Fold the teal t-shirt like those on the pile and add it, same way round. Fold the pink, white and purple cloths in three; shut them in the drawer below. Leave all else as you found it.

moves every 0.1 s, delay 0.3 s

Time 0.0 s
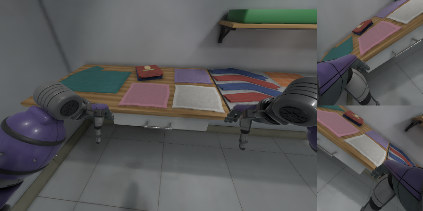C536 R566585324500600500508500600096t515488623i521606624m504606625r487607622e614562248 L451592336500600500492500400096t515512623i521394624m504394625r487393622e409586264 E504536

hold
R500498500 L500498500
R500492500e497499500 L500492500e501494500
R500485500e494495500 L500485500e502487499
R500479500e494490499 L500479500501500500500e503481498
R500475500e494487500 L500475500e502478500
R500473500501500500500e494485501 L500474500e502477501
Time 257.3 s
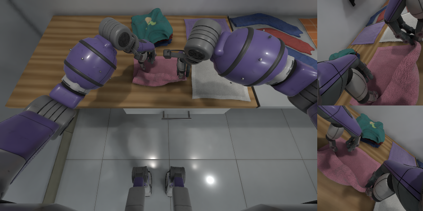C565 R524609329500598479502521598000t516545622i521555625m504555625r487550622e592562281 L490614350499600497438497421032t515477624i521430625m504430625r487429621e430583276 E500566

L484493500493484503500
L483494500493484503500
L483495499494485503500
L483496499495487503500
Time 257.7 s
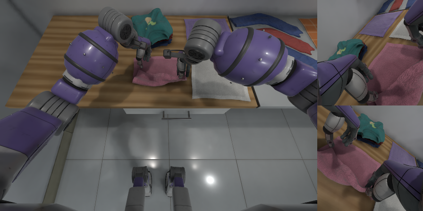C565 R524609329500598479502521598000t516545622i521555625m504555625r487550622e592562281 L485611350496599487459486410032t515477624i521430625m504430625r487429621e432581278 E500566

L484497499495489502500
L486498499496491502500
L491499499
L497499500499498501500
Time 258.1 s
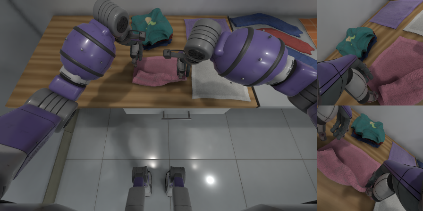C565 R524609329500598479502521598000t516545622i521555625m504555625r487550622e592562281 L478609349496597478479477405032t515477624i521430625m504430625r487429621e432580280 E500566

L500500500
hold
hold
R500502501499500500500
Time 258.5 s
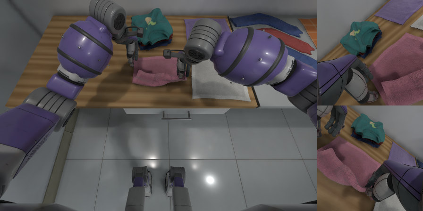C565 R524609329500598479502521598000t516545622i521555625m504555625r487550622e592562281 L475608349496597474486474404032t515477624i521430625m504430625r487429621e431579280 E500566

R499504502497500500500
R499507503496500500500
R499507503496500500500e497498504
R499508503495500500500
R499508505494500500500
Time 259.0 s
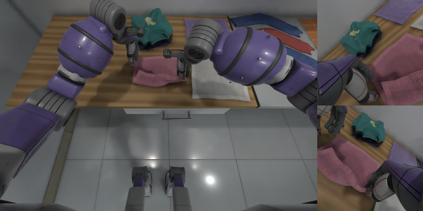C565 R524610330500597477502523597000t516545622i521555625m504555625r487550622e591563281 L475608349496597474486474404032t515477624i521430625m504430625r487429621e432579281 E500566

R499509505494500501500
R499509506494500501500t503524488
R499509507495500500500
R499508508495500500500
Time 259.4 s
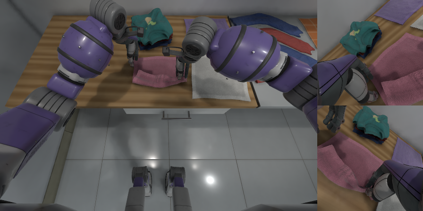C565 R524613331500595470502530595000t516545622i521555625m504555625r487550622e589562283 L475608349496597474486474404032t515477624i521430625m504430625r487429621e432579281 E500566

R499507508495500500500
R499506507495500500500
R500505507496500500500
R500504506497500500500
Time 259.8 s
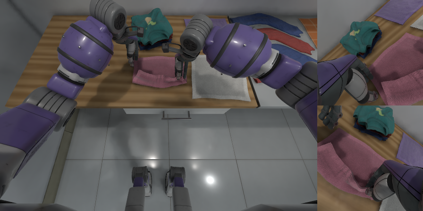C565 R523617333499593462502538593000t516545622i521555625m504556625r487550622e586563285 L475608349496597474486474404032t515477624i521430625m504430625r487429621e432579281 E500566

R500502504
R500501502
hold
hold
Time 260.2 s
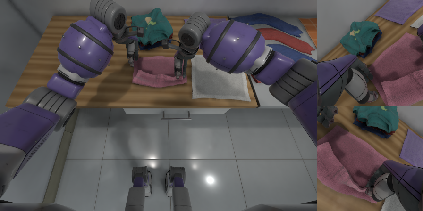C565 R523619336499590457502543590000t516545622i521555625m504555625r487550622e582563287 L475608349496597474486474404032t515477624i521430625m504430625r487429621e432579281 E500566

R502500501
R504500502
R505500503
R505500503
R506500504
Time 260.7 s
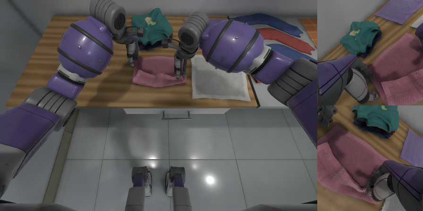C565 R523619337499590456502544590000t516545622i521555625m504555625r487550622e582563287 L475608349496597474486474404032t515477624i521430625m504430625r487429621e432579281 E500566

R506500504
R506500504
R504500503
hold
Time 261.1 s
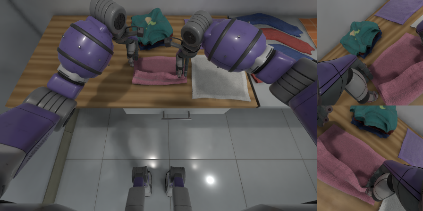C565 R525619338499590456502544590000t516545622i521555625m504555625r487550622e583563287 L475608349496597474486474404032t515477624i521430625m504430625r487429621e432579281 E500566

hold
hold
R500499501t503521490i499484494m501492497r500501500
R500498503t501509496i499491497m500496499r500504500
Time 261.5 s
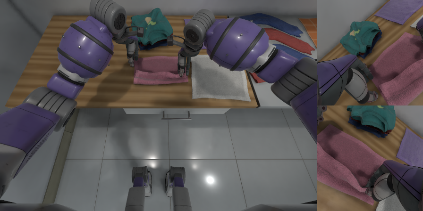C565 R527619339499590456502544590000t516545622i521555625m504555625r487550622e583562287 L475608349496597474486474404032t515477624i521430625m504430625r487429621e432579281 E500566

R500498505t499494501i500502499m500503500r500507500
R500498505t499492502i500502500m500502500r500507500
R500497504t499485502i500508500m500509500r500510500
R501497504t500490501i500504500m500503500r500504500
R501498504t500491500i500507500m500507500r500507500
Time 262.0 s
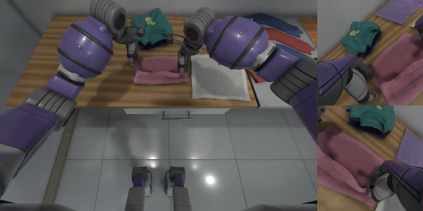C565 R527618341499590456502544590000t515542623i521557625m504557625r487555622e583562287 L475608349496597474486474404032t515477624i521430625m504430625r487429621e432579281 E500566

R500498505t500499500i500501500m500501500r500502500
R500497505t500496500i500505500m500505500r500506500
R500497506t500498500i500502500m500502500r500503500
R500497507t500496500i500504500m500504500r500504500
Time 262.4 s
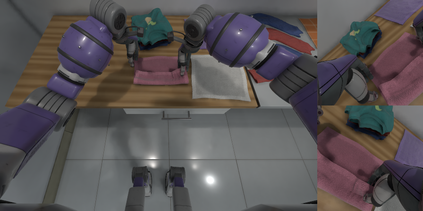C565 R528617342499590456502544590019t515529624i521564625m504563625r487564622e582561288 L475608349496597474486474404032t515477624i521430625m504430625r487429621e432579281 E500566

R500496509t500498500
R500495511t500498500i500503500m500503500r500502500
R500494512
R499493512503500500500
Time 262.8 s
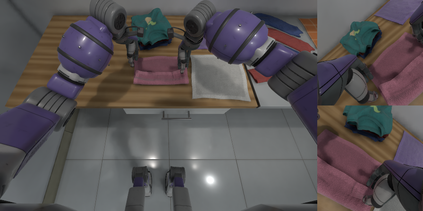C565 R528616345499590456502544590026t515526624i521567625m504567625r487568622e581560289 L475608349496597474486474404032t515477624i521430625m504430625r487429621e432579281 E500566

R498492512505500500500
R498492512507500500500
R497492511508500500500
R496492510508500499500
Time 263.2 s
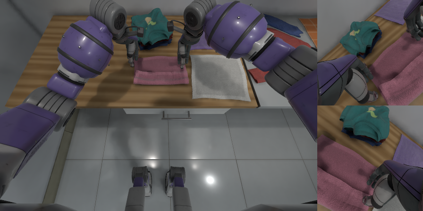C565 R527613350499591458502542591029t515525624i521569625m504569625r487569622e578559291 L475608349496597474486474404032t515477624i521430625m504430625r487429621e432579280 E500566

R495492510508500500500
R495493509506500500500e500495502
R497494507505500500500
R498496504
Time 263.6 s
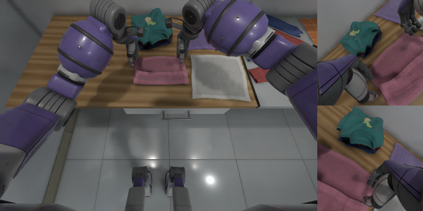C565 R526610355499595469502531595029t515525624i521569625m504569625r487569622e578558292 L475608349496597474486474404032t515477624i521430625m504430625r487429621e432579281 E500566

hold
hold
hold
R500501502501500500500t500499500r500501500 L501501504501499500500m500499500r500499500
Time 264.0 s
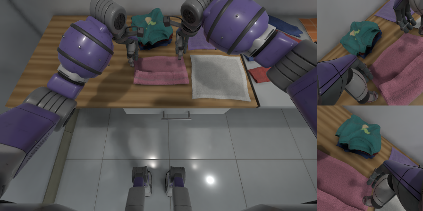C565 R525608358499597474502526597029t515525624i521569625m504569625r487569622e578556293 L475608349496597474486474404032t515477624i521430625m504430625r487429621e432579281 E500566

R500503505502500500500t500498500i500501500m500501500 L503503509503498500500t500501500i500499500
R500505506503499500500r500501500 L504504512503498500500
R500505507504499500500i500501500m500501500r500501500 L504505513504498499500i500499500m500499500r500499500
R500506507505499500500m500501500 L505505514505497499500
R500507507505499500500t501499500i500501500m500501500r500501500 L505507514505496500500t500501500i500499500m500499500
R500508507505499500500r500501500 L505507514505496500500
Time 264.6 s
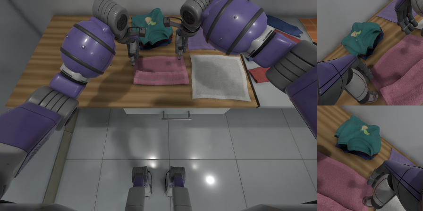C565 R525609359500597477501523597031t514524624i521570625m504570625r487570622e578557292 L476609352497597477488477404033t515477624i521429625m504429625r487429621e433579281 E500566

R499507507505499500500t500498500i500501500m500501500r500502500 L505508513505496500500i500499500m500499500r500499500
R499508506505499500500r500501500 L504509512505496500500
R500508506506499500500i500501500m500501500r500501500 L503509511506496500500t500501500
R500509505506499500500t500499500m500501500 L502509509506496499500
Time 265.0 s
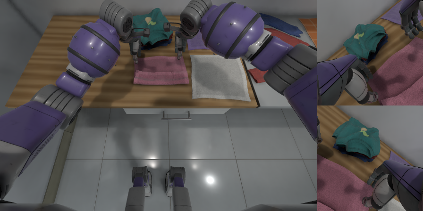C565 R525612363500599483500517599033t515523624i521571625m504571625r487572622e577558292 L478612358498599483493483402035t515478624i521428625m504428625r487428621e436579282 E500566

R500509504505498500500t500499500i500501500m500501500r500501500 L502509507506496499500t500501500i500499500m500499500r500499500
R500510504505499501500 L501509505505496500500
R500510503504499500500 L501509504504497500500
R500510502502500500500 L500509503
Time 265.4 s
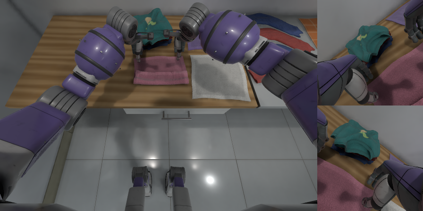C565 R525615366500600491498509600036t515521624i521572625m504572625r487573622e577561291 L480616363500600491499491400036t515479624i521428625m504427625r487427621e438581281 E500566

R500508502 L500509502
R500508502 L500509502
R500508502 L500509501
R500507501 L500507501
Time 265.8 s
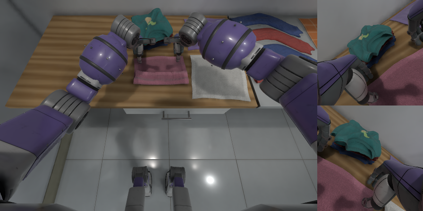C565 R525620367500600496497504600037t515521624i521573625m504573625r487574622e577563289 L480619365500600496503496400038t515479624i521427625m504426625r487426621e439582280 E500566

R499506500 L500506500
hold
R500502500 L500501500
hold
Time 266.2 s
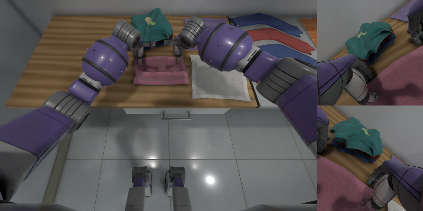C565 R525623368500600496497504600037t515521624i521573625m504573625r487574622e576564289 L480623366500600496503496400038t515479624i521427625m504426625r487426621e440583280 E500566

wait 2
Rr500498500 Lt501499500i500502500m500502500r500502500
R500500499t501506499i499497499m500499499r500494500 L500501499t501494500i500503500m500501500r500506500
R500500498t500502500i500498500m500498500r500497500 L500501498t501484497i500508498m500504499
Rt500505499i500497500m500499500r500496500 L500501498t502474493i500514497m500507498r500505500
R500500499t501515497i500492499m500496500 Lt503472490i499516496m500510498r500504500
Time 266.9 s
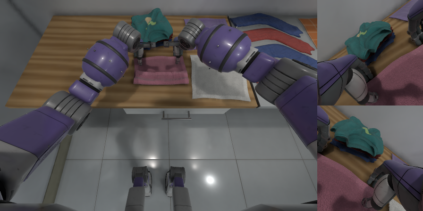C565 R524624368500600496497504600037t515521624i521573625m504573625r487573622e576565289 L480623366500600496503496400038t515479624i521427625m504427625r487426621e440583280 E500566

R500500498t502526492i499485496m500492498r500497500 L500500499i499512497m500508498r500504500
Rt503527490i499484495m501491497r500497500 L500500498t501491497m500506499r500504500
R500500498t502519493i500488497m501492498r500496500 L500500498t500494499r500504500
Ri500487496m500494499r500496500 L500500498t500496499i500507498r500504500
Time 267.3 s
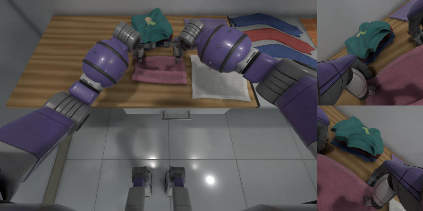C565 R525624367500600496497504600026t515528623i521568625m504571625r487568622e576565289 L480624365500600496503496400005t517457619i521439623m504434624r487433621e440583279 E500566

R500500499i500488497m500495500r500496500 Lt500498500i500507499m501502500r500504500
R500500498i499487496m500495499r500496500 L500500499t500499500i500507499
Rt501510496m500496499r500496500 L500500498t500496499i500508498m500503500
R500501498t501510496i499488496r500496500 Lt500491497i500510497m500504499r500502500
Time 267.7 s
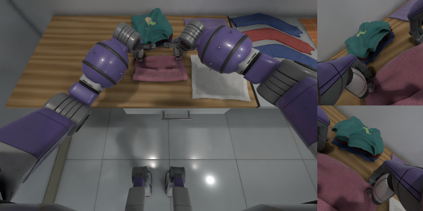C565 R525624366500600497497503600001t516545619i521561624m504561623r487564622e577565288 L480624364500600496503496400002t517455620i520438624m504438623r487438621e440584278 E500566

Rt501513495i499486496m500495499 L500500498t501488496i500512496m500505499
R500501498t502514494i499485495 Lt501485493i499514495m500506498
R501500498t502516493i499484494m500494498r500499500 L500500499t501483492i499516494m500506498r500502500
R501501498t502518492i500483494m500494498r500498500 L500500498t501482492i499517494m500506498
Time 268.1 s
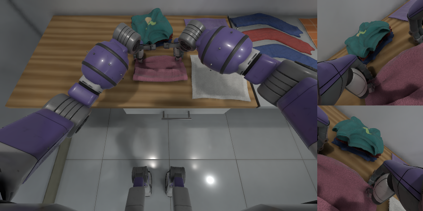C565 R524623366500600497497503600001t516544620i521561624m504559623r487559622e577565288 L480624363500600496503496400002t517456620i521439625m504440624r487441621e439584278 E500566

Lm500506498
R500501498t502518491i499482493m501493498 L500500498t502481491i500518493m500507497r500501500
Rt502519491r500498500 Li500519493m501508497r500502500
R500501498i498481493 L500501498
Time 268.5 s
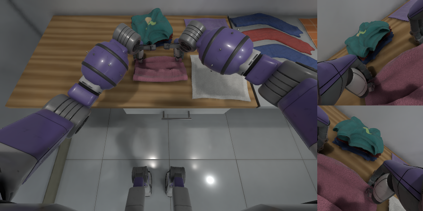C565 R525623365500600497497503600000t516545620i521560625m504558624r487557622e578565288 L480624363500600496503496400000t517455621i520439625m504441624r487444622e439584278 E500566

Lt501480490
Rt502520490m500493497
R500501499i499480492r500499500 Lm500508497
Li499519493
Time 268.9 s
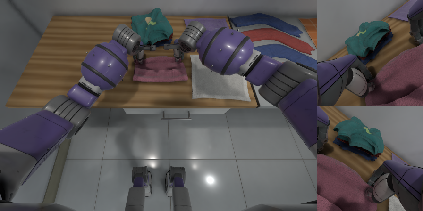C565 R525623364500600497497503600000t516545621i521560625m504557624r487554622e578565288 L480624362500600496503496400000t517456621i521439625m504442624r487446622e439585277 E500566

Rm501493497
Li499519492r500501500
Lt501478489i498519492m500508496
hold
Rt502521490
Li500520492
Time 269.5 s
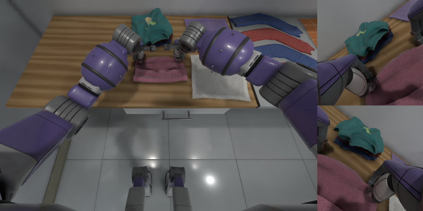C565 R525623364500600497497503600000t516545621i521560626m504556624r487553622e578565287 L480624362500600496503496400000t518456621i522440626m504442625r487446622e439585277 E500566

L500500500
R500498500501500500500m500492497r500499500 L500497499501500500500
R500494499503500500500e506496500 L500493499503500500500
R500491498504500500500i499479492e508496499 L500490499504500500500
R500488498505500500500 L500489498505500500500e493500497
R500488497505500500500t502522489 L500489497505500501500
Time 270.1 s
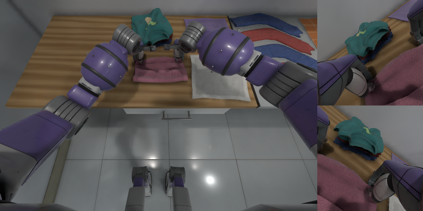C565 R525623364500600497497503600000t516545621i521560626m504557624r487553622e579565287 L480623362500600497502497400000t516456621i520440626m504443625r487447621e439585277 E500566

R500489496505500501500m501492496r500499500 L500489496506500501500
R501492495505500501500 L500491495506500500500
R501493495506500500500 L500493494506500500500
R500495494507500500500 L500495494506499500500
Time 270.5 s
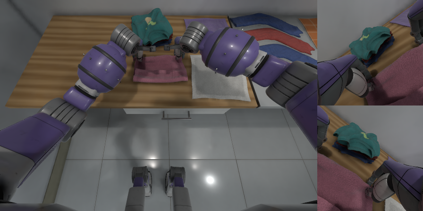C565 R525619363500600504497496600000t517545622i522560626m503555624r487552622e582564286 L480619361500600504502504400000t516456621i520440626m504443625r487447621e436585275 E500566

R500497493508500500500 L500498493507499500500
R500499491509500500500 L501500491508500500500
R500501489509500500500 L501500490510500501500
R501502488509500500500 L500501489510500501500
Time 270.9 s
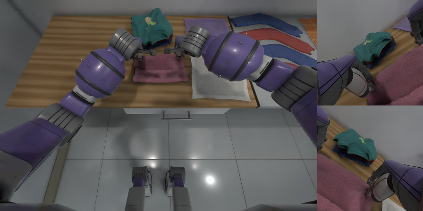C565 R525616361500599513497487599000t517545622i522560626m503555624r487551622e585565284 L480616359500599513503513401000t516455621i520440626m504443625r487447621e434587272 E500566

R501502488509499501500 L501502488509500500500
R501503487509500501500i497478491 L501503487509500500500
R501503487508500500500 L501503487508500501500
R500504487508500500500 L500504487508500501500
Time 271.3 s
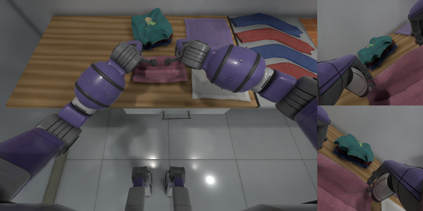C565 R525615358500597525497475597000t517545621i522560626m503555624r487551622e588569279 L480615356499597525503525403000t516455621i520439626m504442625r487447621e431591265 E500566

R501504488507500500500 L500504487507500500500
R501504489506500500500 L501504489506500500500
R501504491505500500500e504503493 L501504491505500500500e496503489
R500503494
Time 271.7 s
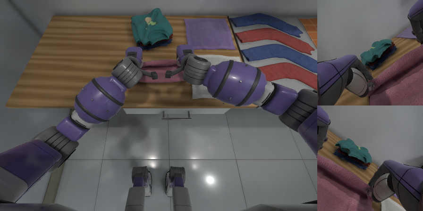C565 R525616353499593537497463593000t516546621i516561626m503555624r487551622e591573273 L481617351499593537503537407000t516455621i520439626m504442625r487447621e429594257 E500566

L500501498501500500500
R500500500 L499500500
hold
hold
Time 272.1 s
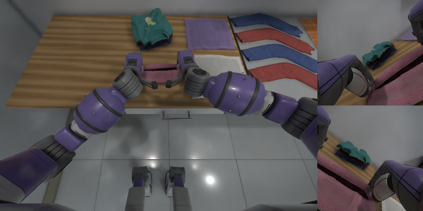C565 R525618349499590544497456590000t516546621i516561626m503555624r487551622e593574270 L481618347499590543503543410000t516455621i520439626m504442625r487447621e427596252 E500566

hold
hold
hold
L500500501
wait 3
R500500498503500500500 L499500498503500500500
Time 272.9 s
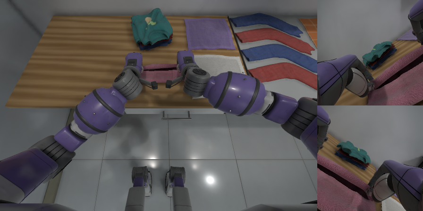C565 R525618349499590543497457590000t516546621i516561626m503555624r487551622e593574270 L481618347499590544503544410000t516455621i520439626m504442625r487447621e427596252 E500566

R500500496505500501500 L500500495505500500500
R501500493507500501500 L500500493507500500500
R501499492508500500500 L500499492508500501500
R500499491509500500500 L500499491509500501500m501509496
R500500491510500500500 L501499491510500500500
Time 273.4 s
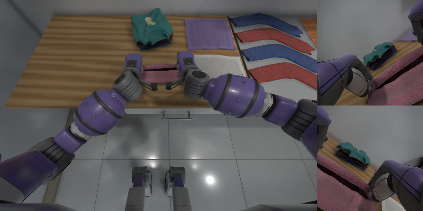C565 R525618348499589547497453588000t516546621i516561626m503555624r487551622e593575268 L481618347499588547503547412000t516455621i520439626m504442625r487447621e427596250 E500566

R501500491510500501500 L501500491510500500500r500501500
R501500491510500501500 L501500491509500500500
R500500492509500500500 L500500492509500500500
R500500492509501500500 L500500492509499500500t502480490
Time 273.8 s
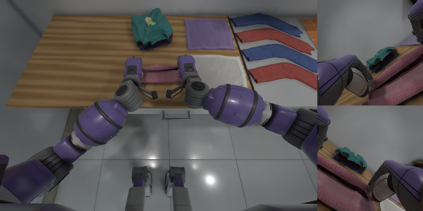C565 R525617345498582557497443582000t516546621i516561626m503555624r487551622e594578264 L481617343499582558502558418000t517454621i520439626m504442625r487447621e427598243 E500566

R500499494508501500500 L500500493508499501500e500501490
R501500495506500500500 L500500495506500501500e498500494
L500500497
R500501499501500500500 L500501499501500500500
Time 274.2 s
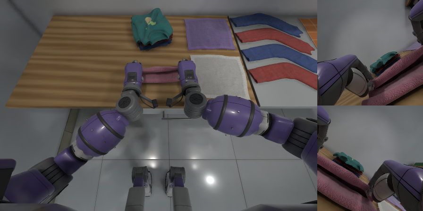C565 R526616342498573568498432573000t516546621i516561626m503555624r487551622e594581259 L481616340498574568502568427000t517454621i520439626m504442625r487448622e428599237 E500566

hold
hold
hold
hold
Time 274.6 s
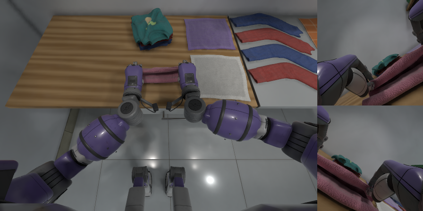C565 R526616341498570572498428569000t516546621i516561626m503555624r487551622e594582258 L481616339498570572502572430000t517454621i520439626m504442625r487448622e427599235 E500566

Lt502483492i500520492m500508496
Rt502514494i503481493m501495498r500501500 Lt501488495i501516494m500506497
Rt500499500i504490497m501501500r500506500 Lt500491497i501515495m500506498
R500500499t499490503i503497499m501504501r500507499 L500499499t500495498i500512496m501504498r500498500
Rt497488503i502498499m501504501r500507500 Lt498504501i499506498m500501499r500495500
Rt497489503i501499499m500504501 Lt498510503i499502499m500499500r500493500
Rt499494501i501502499m500503500r500503500 Lt498512503i500501499m500497500r500493500
